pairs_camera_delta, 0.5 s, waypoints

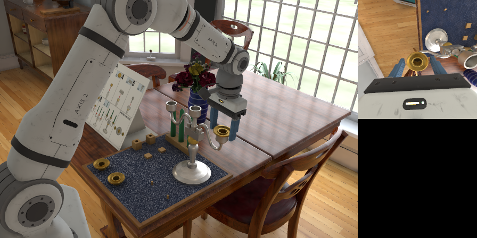R 130 34 1036, -5 85 52, -63 -43 64, 68. Base. Camera 787, 3 -87 -49

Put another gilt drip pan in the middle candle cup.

position x=-40 y=-24 z=-10 rotation rx=+0.0 ry=+0.0 rz=+0.0 grip=+8
